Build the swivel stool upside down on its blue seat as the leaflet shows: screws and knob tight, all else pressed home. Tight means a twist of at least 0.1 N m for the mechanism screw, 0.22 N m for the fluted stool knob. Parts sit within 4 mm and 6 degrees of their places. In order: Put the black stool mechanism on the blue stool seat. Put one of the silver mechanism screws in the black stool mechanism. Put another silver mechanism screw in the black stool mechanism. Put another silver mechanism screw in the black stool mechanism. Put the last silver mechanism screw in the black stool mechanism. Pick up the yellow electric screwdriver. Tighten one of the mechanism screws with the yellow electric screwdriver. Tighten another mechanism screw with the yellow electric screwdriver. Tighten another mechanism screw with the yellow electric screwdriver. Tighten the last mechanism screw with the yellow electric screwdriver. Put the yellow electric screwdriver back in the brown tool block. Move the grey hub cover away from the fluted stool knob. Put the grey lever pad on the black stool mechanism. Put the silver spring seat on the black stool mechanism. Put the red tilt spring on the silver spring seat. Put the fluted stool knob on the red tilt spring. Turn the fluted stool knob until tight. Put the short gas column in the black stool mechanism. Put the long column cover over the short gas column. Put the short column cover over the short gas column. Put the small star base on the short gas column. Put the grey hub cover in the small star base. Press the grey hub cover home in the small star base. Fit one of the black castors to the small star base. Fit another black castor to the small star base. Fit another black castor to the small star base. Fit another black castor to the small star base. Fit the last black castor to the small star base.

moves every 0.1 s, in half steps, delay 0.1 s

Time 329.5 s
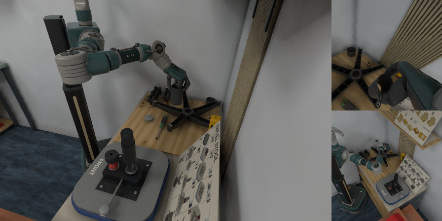C534 R516602450503599517599500485051t515511624i524577625m506576625r490542556l478542551e421556397

R450458412
R450458412500504500500e414498506
R450458412e423506509
R450458412500504500500
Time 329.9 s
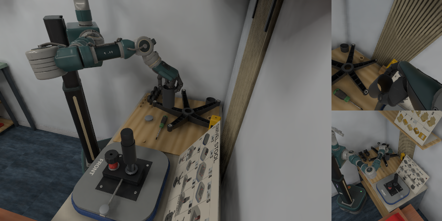C534 R506595433503599516598500483051t515511624i524577625m506576625r490542556l478542551e401553398

R450460412
R450460412499504501500
R451458414
R451458414500504500500
